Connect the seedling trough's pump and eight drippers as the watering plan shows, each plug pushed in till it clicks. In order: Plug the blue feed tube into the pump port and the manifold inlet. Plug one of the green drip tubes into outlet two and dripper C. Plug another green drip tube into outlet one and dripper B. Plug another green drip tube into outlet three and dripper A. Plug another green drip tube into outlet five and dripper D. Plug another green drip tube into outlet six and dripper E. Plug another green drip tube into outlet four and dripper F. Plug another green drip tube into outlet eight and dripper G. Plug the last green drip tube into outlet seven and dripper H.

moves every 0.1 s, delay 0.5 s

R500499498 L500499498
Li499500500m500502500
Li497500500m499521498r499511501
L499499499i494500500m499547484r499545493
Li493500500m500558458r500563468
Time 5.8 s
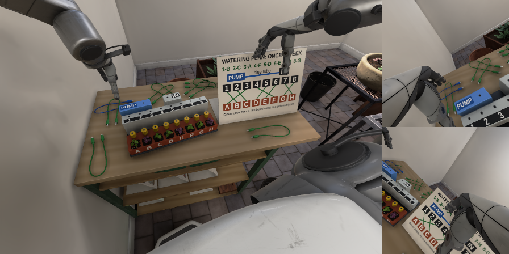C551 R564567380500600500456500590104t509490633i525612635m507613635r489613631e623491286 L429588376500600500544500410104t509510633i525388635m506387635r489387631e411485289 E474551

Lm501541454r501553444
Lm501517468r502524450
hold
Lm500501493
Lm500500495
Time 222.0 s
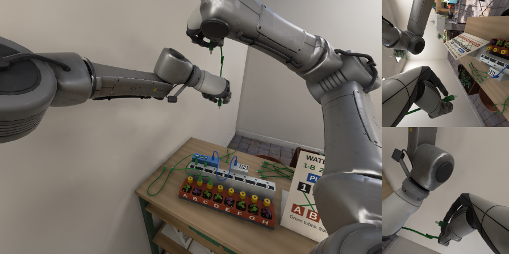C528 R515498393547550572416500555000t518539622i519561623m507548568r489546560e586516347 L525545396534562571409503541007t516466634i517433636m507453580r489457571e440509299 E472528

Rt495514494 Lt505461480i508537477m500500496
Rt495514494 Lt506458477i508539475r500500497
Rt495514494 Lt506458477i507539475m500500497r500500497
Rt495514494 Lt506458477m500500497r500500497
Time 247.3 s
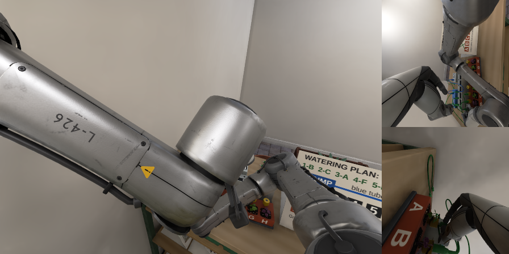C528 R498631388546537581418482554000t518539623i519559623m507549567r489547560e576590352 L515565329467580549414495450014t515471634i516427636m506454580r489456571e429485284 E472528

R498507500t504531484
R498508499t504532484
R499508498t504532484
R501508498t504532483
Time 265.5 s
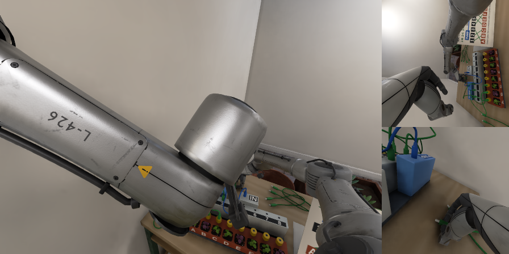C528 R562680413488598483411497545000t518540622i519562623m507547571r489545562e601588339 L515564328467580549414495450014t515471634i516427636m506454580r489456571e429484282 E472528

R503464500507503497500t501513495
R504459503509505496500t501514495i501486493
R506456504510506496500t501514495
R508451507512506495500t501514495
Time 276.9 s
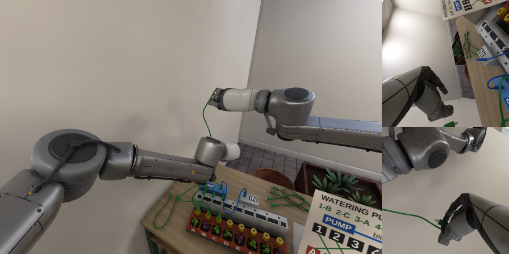C528 R523540389473514595404491474000t518540622i520562623m507549567r489547560e634539304 L535607391491568573401503485017t515473634i516426636m506453581r489456571e443545308 E472528

Rt504513495 L482497505
Rt504513495 L476497508501500498500
Rt504513495 L478497510501500497500
Rt504513495 L482497514501500497500
Rt504513495 L487497517501500497500
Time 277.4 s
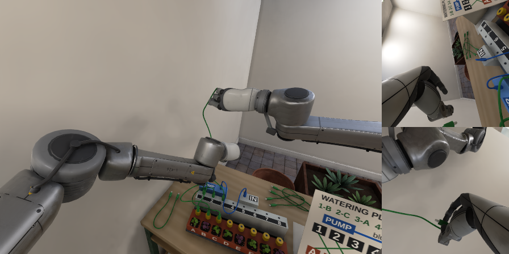C528 R523540389473514595404491474000t518540622i520562623m507549567r489547560e634539304 L535607391491568573401503485017t515473634i516426636m506453581r489456571e443545308 E472528

Rt504513495 L492498515
Rt504513495 L496499510501500498500
Rt504513495 L498498504
Rt504513495 L499499500
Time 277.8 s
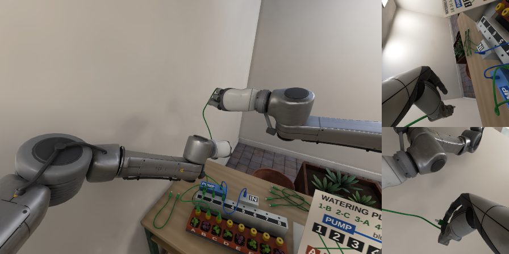C528 R523540389473514595404491474000t518540622i520562623m507549567r489547560e634539304 L526606396493568573401506485017t515473634i516426636m506453581r489456571e436547308 E472528

Rt504513495
Rt504513495
Rt505513495
Rt505513495
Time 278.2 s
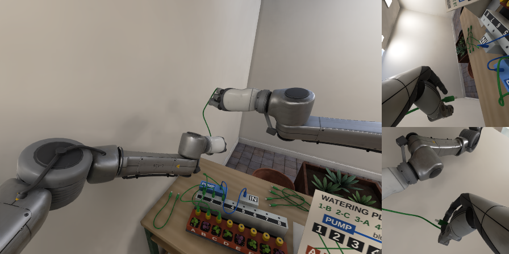C528 R523540389473514595404491474000t518540622i520562623m507549567r489547560e634539303 L523606402495567574402509485017t515473634i516426636m506453581r489456571e435550308 E472528

Rt505513495
Rt505513495 L500499498
Rt505513495
Rt505513495
Rt505513495
Rt505513495
Rt505513495 Lt501496500i500504500
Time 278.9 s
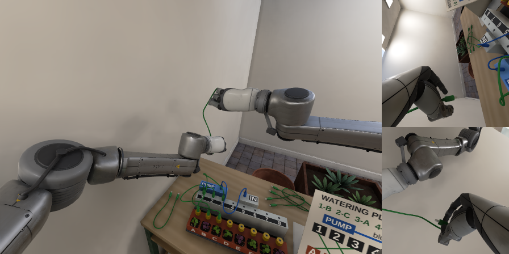C528 R523540389473514595404491474000t518540622i520562623m507549567r489547560e634539304 L524606402495567574402509485017t515473634i516426636m506453581r489456571e435551308 E472528

Rt505513495 Lt501495500i500505500
Rt505513495 Lt501495500i500506500
Rt505513495 Lt501496500i500506500
Rt505513495 Lt500497500i500506500
Rt505513495 Lt501497500i501506500
Rt505513495 Lt501496500i501506500
Rt505513495 Lt501496500i501506500
Rt505513495 Lt500499500i500503499
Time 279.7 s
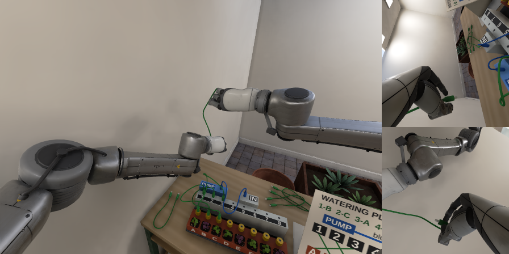C528 R523540389473514595404491474000t518540622i520562623m507549567r489547560e634539304 L524606402495567574402509485009t516468634i517431636m506453581r489456571e435551308 E472528

Rt505513495 Lt502484494i503518492m500500498r500500499
Rt505513495 Lt504468486i506532483m501500496r500500497
Rt506513495 Lt506457477i509539475
Rt506513495 Lt505459478i508538476m500500496r500500497
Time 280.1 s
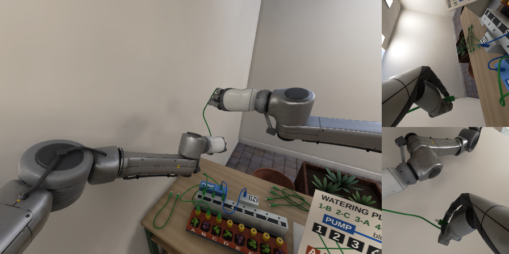C528 R523540389473514595404491474000t518540622i520562623m507549567r489547560e634539304 L524606402495567574402509485003t516464634i517438636m506453581r489456571e435551308 E472528

Rt506513495 Lt505459478i508539475m500500497r500500497
Rt506513495i501487493 Lt505460478m500500497r500500497
Rt506513495 Lt504466484i507534481m500500497r500500497
Rt506513495 Lt502474489i505528486m500500497r500499497
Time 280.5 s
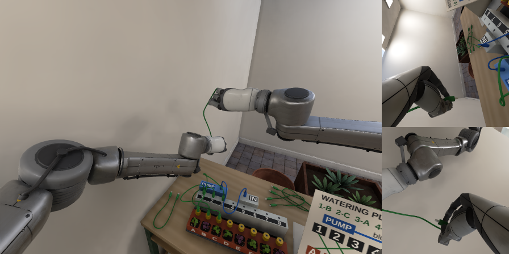C528 R523540389473514595404491474000t518540622i520562623m507549567r489547560e634539304 L524606402495567574402509485000t516463634i518441635m507453578r489456569e435551308 E472528

Rt506513495i502488494 Lt501482494i503520492m500500497r500499497
Rt506513495 Lt501482494m500500497r500499497
Rt505513495 Lt502481494m500500497r500499497
Rt505513495 Lt502480493m500499497
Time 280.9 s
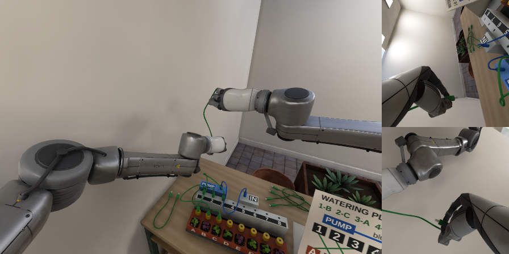C528 R523540389473514595404491474000t518540622i520562623m507549567r489547560e634539304 L524606402495567574402509485000t517462633i518440635m507453574r489456566e435551308 E472528

Rt505513495 Lt502480493r500498499
Rt505513495 Lt502480493m500499499
Rt505513495 Lt502480493
Rt505513495 Lt502480493 E498500
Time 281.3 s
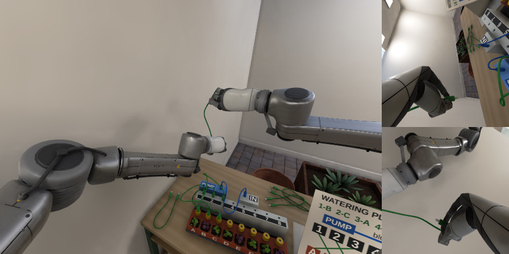C528 R523540389473514595404491474000t518540622i519562623m507549567r489547560e634539304 L524606402495567574402509485000t516463634i517440635m507453570r489455562e435551308 E472528

Rt505513495 Lt502480493 E483510
Rt505513495 Lt502480493 E456527
Rt505513495 Lt502480493 E427545
Rt505513495 Lt502480493 E412554
Rt505513495 Lt502480493 E421548
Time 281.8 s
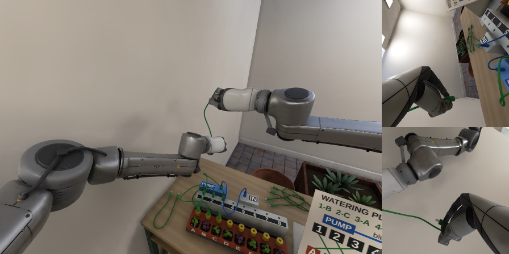C528 R523540389473514595404491474000t518540622i519562623m507549567r489547560e634539304 L524606402495567574402509485001t516463634i518440636m507452568r489453560e435551308 E472528

Rt505513495 Lt502480493
Rt505513495 Lt501480493
Rt505513495 Lt501480493
Rt505513495 Lt501480493
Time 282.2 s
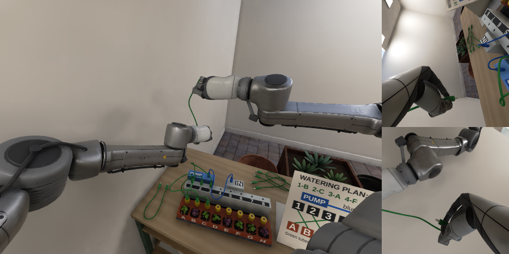C533 R501539392460514591408491461000t518540622i519562623m507549567r489547560e624538322 L501605405485567573404509472001t516463634i518440636m507452568r489453560e426549299 E464533

Rt505513495 Lt501480493
Rt505513495 L500499498t501480493
Rt505513495 Lt501480493
Rt505513495 Lt501480493
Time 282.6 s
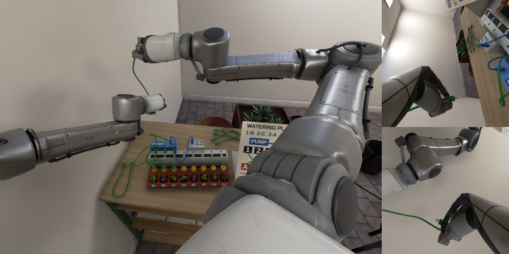C542 R459536389437514577422491438000t518540622i519562623m507549567r489547560e596535354 L455602401466567566415509448001t516463634i518440636m507452568r489453560e411547280 E449542

Rt505513495 Lt501480493e501510501
Rt505513495 Lt501480493e499524500
Rt505513495 Lt502479492e499531498
Rt505513495 Lt502475490i504525489e501533498
Rt505513495 Lt502478492i504521491e504537497
Rt505513495 Lt502478491i504523489e509543498
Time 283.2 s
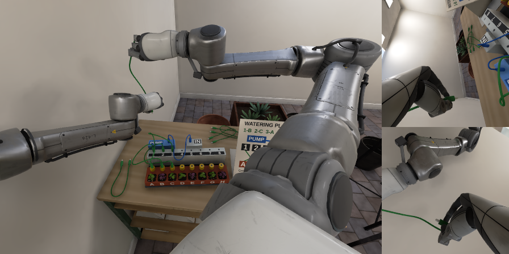C542 R458536388437514576423491437000t518540622i519562623m507549567r489547560e595535354 L454602400466567566416509447001t516463634i518440636m507452568r489453560e410547279 E448542

Rt505513495 Lt502473489i505527487e513542498
R502502498500501500500t505513495 L505505499499500501500t503469486i506531484
R503508499499502499500t505513495 L511513499497501502500t504465483i507534480e514502507
R505516500499503499500t505513495 L522520500494502502500t503469486i506531484e517483512
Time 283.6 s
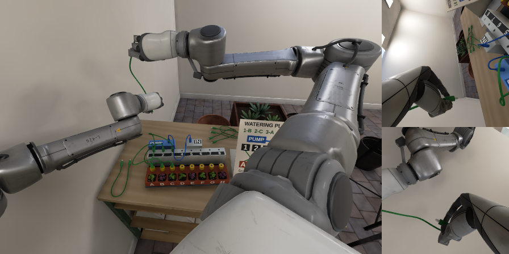C542 R458536388437514576423491437000t518540622i519562623m507549567r489547560e595535355 L454602400466567566416509447000t516463634i519440636m507452568r489453560e409557277 E448542

R507522501499504498500t505513495 L530525499493504502500t502477491i504524489m500499498r499500499e522471518
R509527502498504498500t505513495 L536528498492506502500t501480493i503520491m500499499e528474517
R510530503498503498500t505514495i503487493 L527520496495505501500t501480493e522488511
R508522502t504513495 L514508496t501481493i502520491e512497505
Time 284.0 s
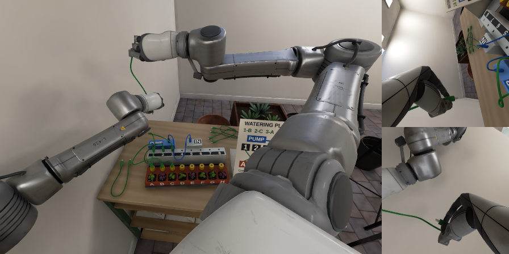C542 R458537388437514577422491438000t518540622i519562623m507549567r489547560e595536355 L455604401466568565415508447000t516462634i518440635m507452568r489453560e412572276 E448542

R503509499t505513495i502487493 Lt502478492i501522490r501500501e505499503
Rt505515494i502485491 Lt502478492
Rt505513495i501487493 Lt502480493i504520492
Rt505513495 Lt502480493m500501501
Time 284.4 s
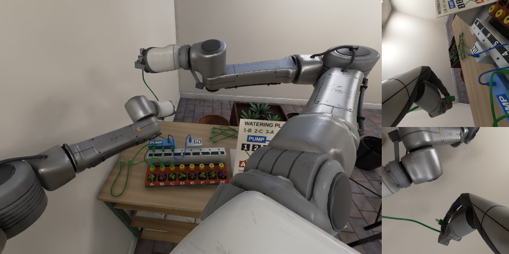C542 R461548390442518579419492442000t518540622i519562623m507549567r489547560e596539354 L467615401468573560412501452001t516462634i520440636m507451567r488453559e420564281 E448542

Rt505513495 Lt501481493
Rt505513495i502488494 Lt502481493i496520491
R501498498t505513495 Lt502479493i494520491
R501498498t505513496 Lt502478492i496522490
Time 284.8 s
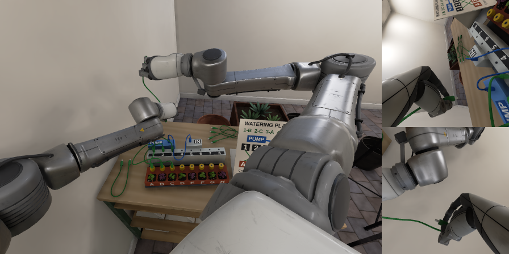C542 R462552391443518580418492443000t518540622i522562623m507549567r489547560e597543353 L469616400469574560412501453001t516463634i518440635m507451567r489453560e422563282 E448542

R501498498t505513496 Lt502477492i499524489
Rt505513495 L501498498t502477492i502524489
Rt505513495 Lt502477491
Rt505513495 Lt502480493i503521491
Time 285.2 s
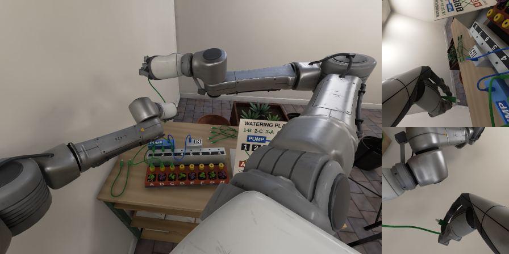C542 R463552391443518580418492443000t518540622i519562623m507549567r489547560e597543353 L469616400469574560412501453000t516462634i524441636m507452568r489453560e422563282 E448542

Rt505513495 Lt502479493
Rt505513495 Lt502480493
Rt504513495 L500499497t502479493
Rt504513495 Lt502479492
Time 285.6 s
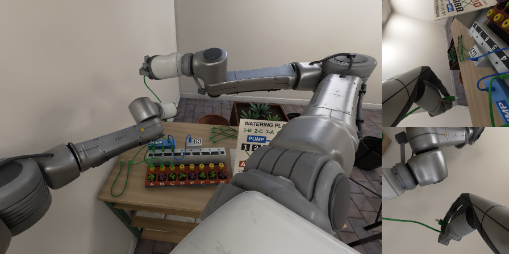C542 R463552391442518580418492443000t518540622i519563623m507549567r489547560e597543353 L469616400469574560412501453001t516463634i517440636m507452568r489453560e422563282 E448542

Rt504513495 Lt502479492
R501501498500501500500t504513495 L503500496499501500500t502479493
R503509499t504513495 L509504490498505500500t502480493e501491501
R506516500500502500500t504513495 L518507483499509500500t502480493e498487501
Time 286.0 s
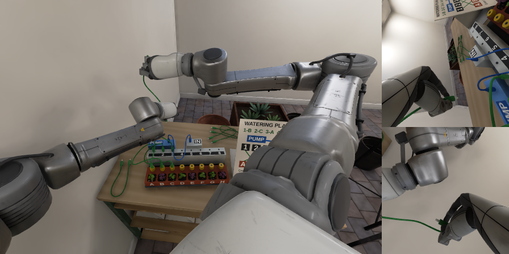C542 R463552391443518580418492443000t518540622i519563623m507549567r489547560e597543353 L469616400469574560412501453001t516463634i517440636m507452568r489453560e422563282 E448542

R509522502501503500500t504513495 L528511477500513499500t502478492i504523490e497495500
R512527503500504499500t504513495 L535515474502515498500t502478492e497510497
R513529504500504499500t504513495 L539519472505515498500t503473489i505527487e497526493
R514532504500504499500t504514495i502486493e507525492 L540523471507513498500t503469486i505531483
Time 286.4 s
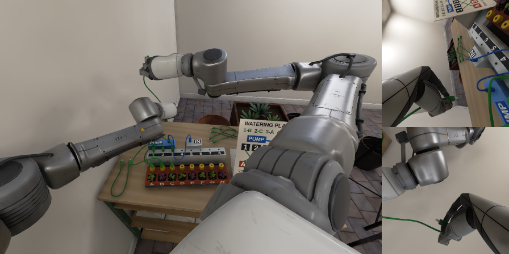C542 R463553391443519580418492444000t518540622i519563623m507549567r489547560e598543353 L470616400470574560411500454001t516463634i518440636m507452568r489453560e422563282 E448542

R514534504500505499500t504513495i502487493 L539526468507512498500t504465483i507535480
R515537505500505499500t504513495 L534525465507510498500t504465483
R516538506500505499500t504513495 L526522462505508499500t504466484
R515538505500505499500t504513495 L516520465502505500500t504462480i508538477
